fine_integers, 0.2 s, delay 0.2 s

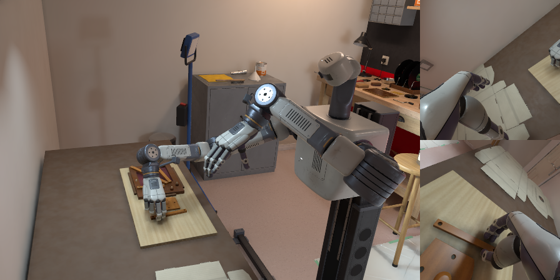R 653 -147 879, 0 0 -100, 1 100 0, 20, tips 15 29 124, 24 64 126, 7 64 126, -10 41 66, -22 39 60. L 519 141 1193, 0 0 -100, -100 0 0, 96, tips 15 12 123, 21 -106 124, 4 -106 125, -13 -107 122, -28 -104 102. Base. Camera 893 979 1651, -33 -86 -38, -94 34 4
65294,-14722,87881,104,31410,-21,2010,1492,2903,12441,2378,6401,12554,672,6426,12580,-986,4060,6572,-2171,3928,5957,51937,14090,119320,-22214,22213,-3,9600,1506,1198,12309,2111,-10565,12424,395,-10619,12530,-1256,-10691,12154,-2816,-10438,10222,0,0,0

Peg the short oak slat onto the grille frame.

63410,-15091,90336,-955,31433,0,2031,1478,2917,12489,2385,6343,12569,672,6359,12593,-989,4065,6502,-2152,3930,5963,51924,14050,119324,-22214,22213,-3,9600,1504,1197,12309,2112,-10565,12424,394,-10619,12530,-1257,-10691,12154,-2817,-10438,10222,-1,16,-2
